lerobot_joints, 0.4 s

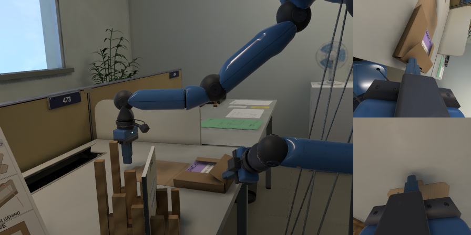R joints 2 44 47 0 -90 24, 680 -240 783, 2 -1 -100, -44 -90 0, 0. L joints -11 -24 120 48 -66 9, 359 6 798, 34 -76 -56, -7 -61 79, 0. Torso joints 608. Base. Camera 563 948 1176, -6 -98 -20, -100 7 -4
{"right_j1.pos": 2.2, "right_j2.pos": 44.0, "right_j3.pos": 47.1, "right_j4.pos": -0.3, "right_j5.pos": -90.0, "right_j6.pos": 24.0, "right_grip.pos": 0, "left_j1.pos": -11.4, "left_j2.pos": -23.6, "left_j3.pos": 119.9, "left_j4.pos": 47.9, "left_j5.pos": -65.6, "left_j6.pos": 8.7, "left_grip.pos": 0, "t1.pos": 608.2, "forward.pos": 0.0, "left.pos": 0.0, "turn_left.pos": 0.0}

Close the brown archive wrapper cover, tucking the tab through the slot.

{"right_j1.pos": 2.3, "right_j2.pos": 44.3, "right_j3.pos": 45.7, "right_j4.pos": -0.3, "right_j5.pos": -88.9, "right_j6.pos": 23.9, "right_grip.pos": 0, "left_j1.pos": -11.5, "left_j2.pos": -23.5, "left_j3.pos": 119.5, "left_j4.pos": 47.5, "left_j5.pos": -65.8, "left_j6.pos": 9.0, "left_grip.pos": 0, "t1.pos": 607.9, "forward.pos": 0.0, "left.pos": 0.1, "turn_left.pos": 0.0}
